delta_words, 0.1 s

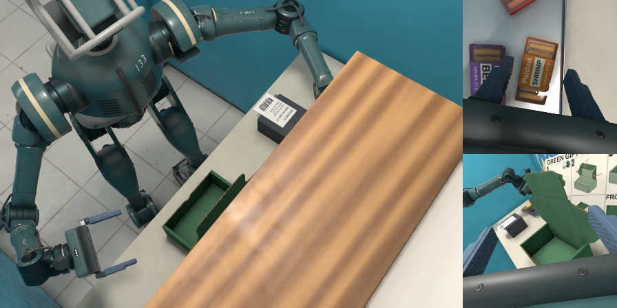R -317 1081 330, 93 7 36, 34 23 -91, 110. L 260 1278 644, 28 91 -31, -75 0 -66, 61. Base. Camera 1362, -5 89 45, 100 6 0

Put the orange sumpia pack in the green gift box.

R right 0 L down 24 near 1 B500500500
